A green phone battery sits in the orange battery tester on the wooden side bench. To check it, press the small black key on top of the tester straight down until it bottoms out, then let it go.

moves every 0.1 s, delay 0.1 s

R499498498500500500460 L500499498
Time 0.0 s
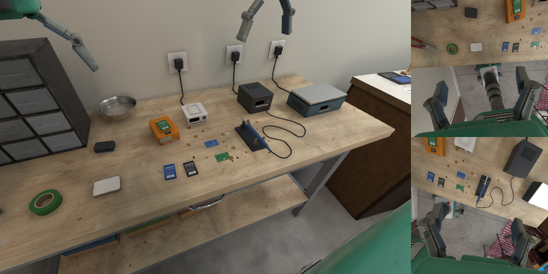C542 R533530370500600500588500548116e603487323 L437532319500600500588500548116e433462235

R492501498500500500460
R480505497500500500460
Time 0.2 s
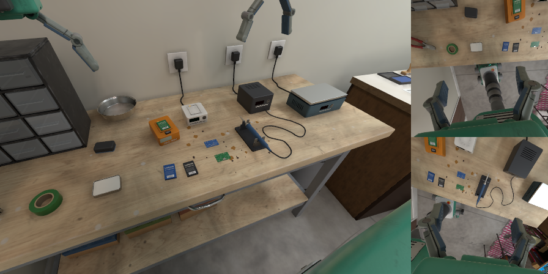C542 R532530370500600500588500548116e602487323 L437532319500600500588500548116e433462235

R466510497
R455514497501500500460
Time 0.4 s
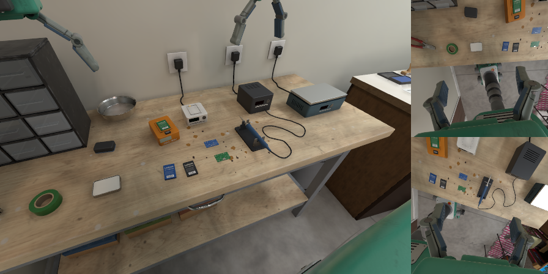C542 R528532370500600500588500548104e600486324 L437532319500600500587500548116e433462235

R450517496501500500460e462498514
R450518495500500500460
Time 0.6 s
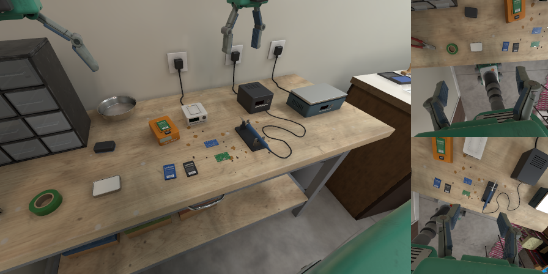C542 R518536369501600500588499548068e592484326 L437532319500600500587500548116e433462235

R451520496500500501460
R452522496500500501465
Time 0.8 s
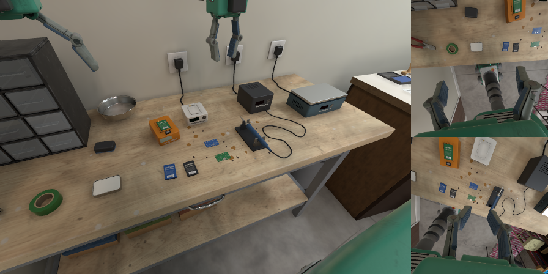C542 R505541369501600500588500548020e580484329 L437532319500600500587500548116e433462235

R453524496e460508512
R455526497e460511512
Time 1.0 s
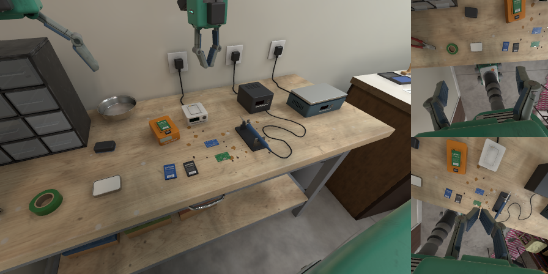C542 R497545368501600499588500548000e575484330 L437532319500600500587500548116e433462235

R456529497e461513511
R458532496e461515510
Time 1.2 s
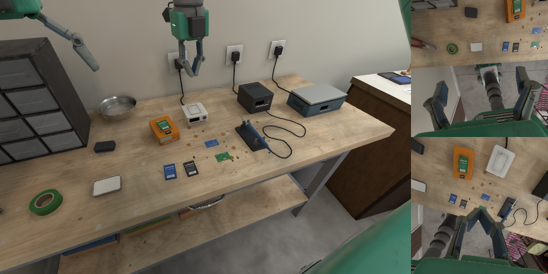C542 R488551368501600499588500548000e566486333 L438532319500600500587500548116e433462235

R462535497501499501500e464518509
R467539497e466520508
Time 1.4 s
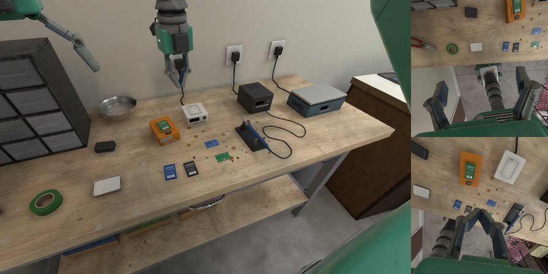C542 R477561367501600499587500549000e554491335 L438532319500600500587500548116e434462235

R474541497e472521508
R481539498e478521508
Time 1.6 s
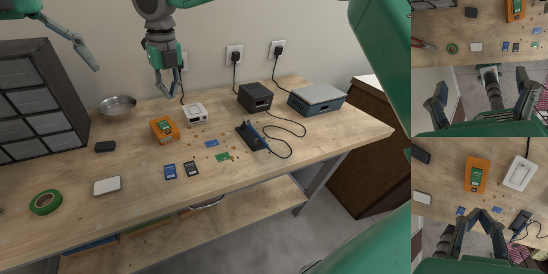C542 R471570367501600500587500549000e548495337 L438532319500600500587500548116e434462235

R489534499e485519508
R495528499
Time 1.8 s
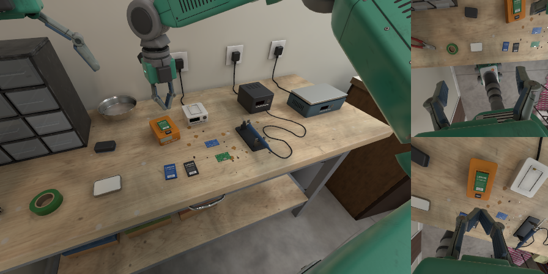C542 R469578367501600500587500549000e545499338 L438532319500600500587500548116e434462235

R498517499
R499506498
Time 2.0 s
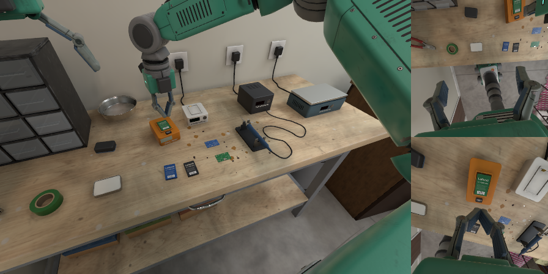C542 R468582366500600500587500549000e544500339 L438532319500600500587500548116e434462235

hold
hold
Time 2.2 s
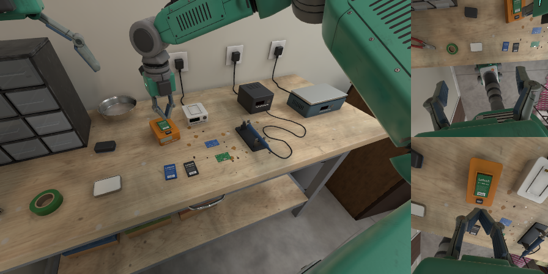C542 R468583366500600500587500549000e544501339 L438532319500600500587500548116e434462235

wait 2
R500498499
R500497498
hold
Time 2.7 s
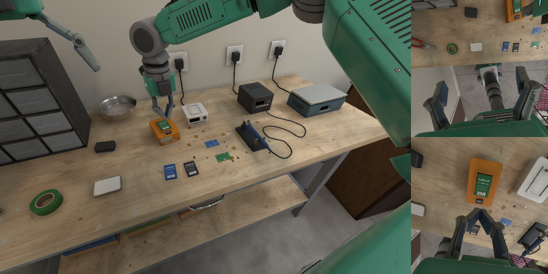C542 R468583367500600500587500549000e544500339 L438532319500600500587500548116e434462235

R500497498
hold
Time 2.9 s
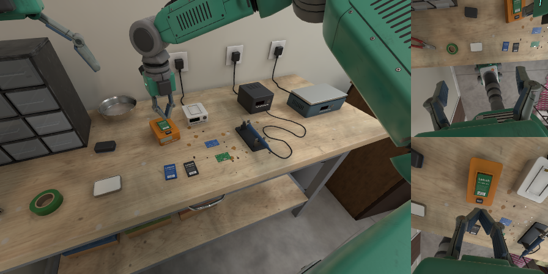C542 R468583366500600500587500549000e544500339 L438532319500600500587500548116e434462235

hold
R500511498500499500500
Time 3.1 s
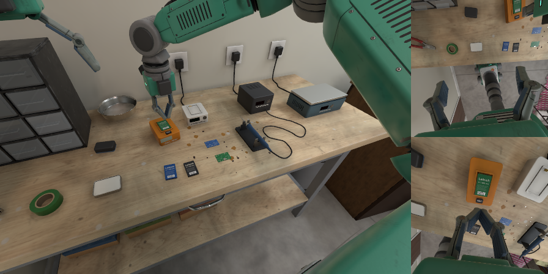C542 R468582366500600500587500549000e544500339 L438532319500600500587500548116e434462235

R500524497500498500500
R500531497500498500500
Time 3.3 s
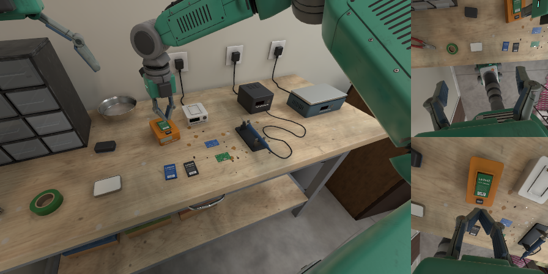C542 R468588366500600500586500550000e543502340 L438532319500600500587500548116e434462235

R500528498501498500500e495517506
R500520498
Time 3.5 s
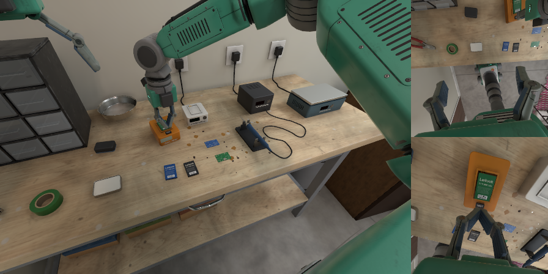C542 R468593366500600500586500551000e542504340 L438532319500600500587500548116e434462235

R500512499500499500500
R500507499
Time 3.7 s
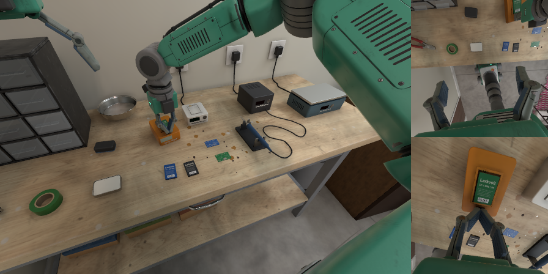C542 R468597366500600500585500552000e542506341 L438532319500600500587500548116e434462235

R500505498
R500504499
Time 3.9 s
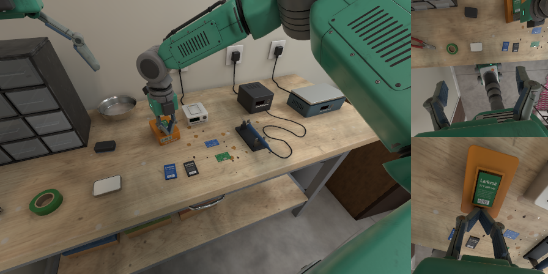C542 R468598366500600500585500552000e541507342 L438532319500600500587500548116e434462235

L499499499
R500504499
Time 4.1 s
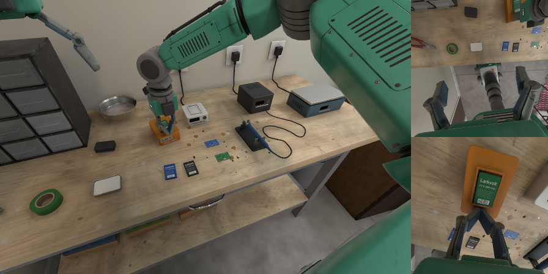C542 R468598366500600500585500552000e541507342 L438532319500600500587500548116e434462235

hold
hold
R500487499500500500540
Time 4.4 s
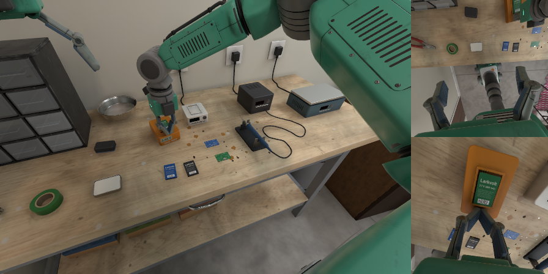C542 R468598366500600500585500552000e541507342 L438532319500600500587500548116e433462236

R500469498500500500540
R501453496500500500540e509481494
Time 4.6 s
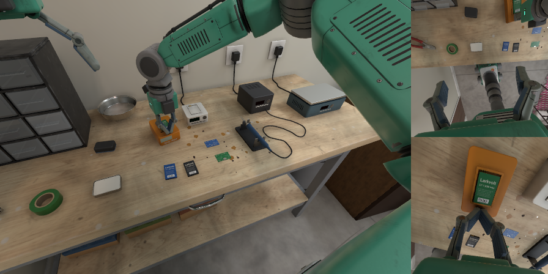C542 R468593366500600500585500552000e542504340 L438532319500600500587500548116e434462235

R503448492500500500540e510480493
R505450489500500500540e511479491
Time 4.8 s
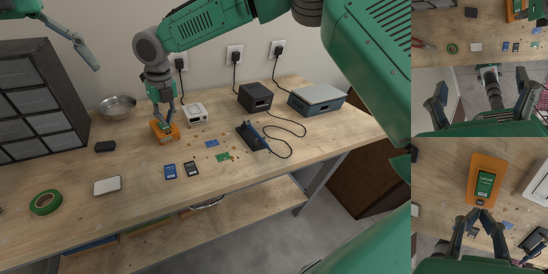C542 R469582365500600500585500552024e545499339 L438532319500600500587500548116e434462235

R506456486500500499540e511481491
R506466486500500499540
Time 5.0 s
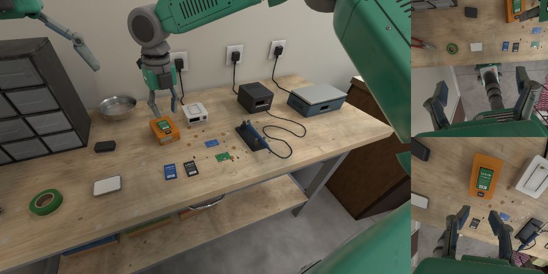C542 R470574363500600500585500552040e547496338 L438532319500600500587500548116e434462235

R505476488500500500540
R503487493500500500540
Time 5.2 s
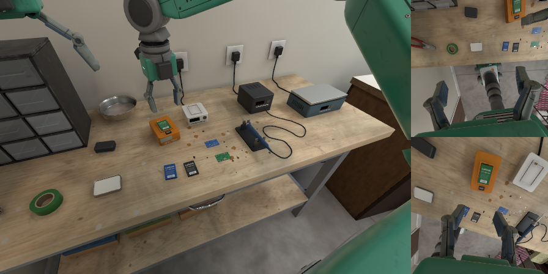C542 R471568360500600500585500552071e549493336 L438532319500600500587500548116e434462235

R501495497500500500536
hold
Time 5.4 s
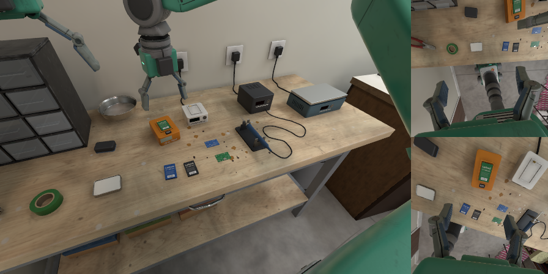C542 R472566359500600501585500552114e551491335 L438532319500600500587500548116e434462235

hold
hold
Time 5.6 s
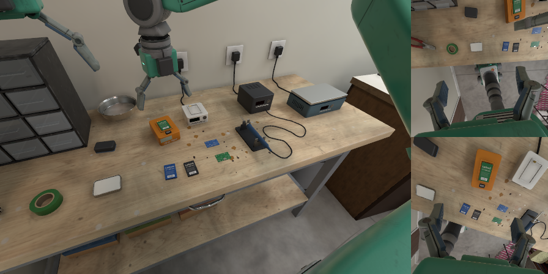C542 R472567359500600500585500552116e551491335 L438532319500600500587500548116e434462235

hold
hold
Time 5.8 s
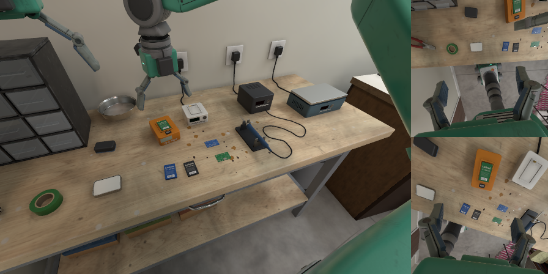C542 R472567359500600500585500552116e551491335 L438532319500600500587500548116e434462235

hold
hold
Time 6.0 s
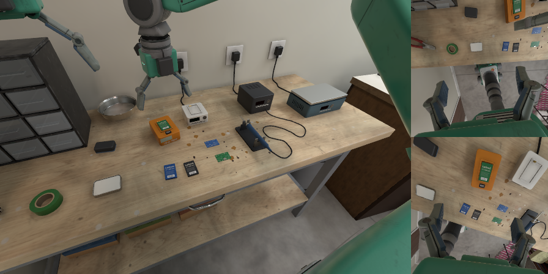C542 R472567359500600500585500552116e551491335 L438532319500600500587500548116e434462235

hold
hold
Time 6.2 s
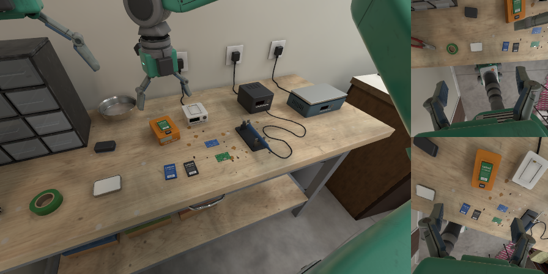C542 R472567359500600500585500552116e551491335 L438532319500600500587500548116e434462235

done
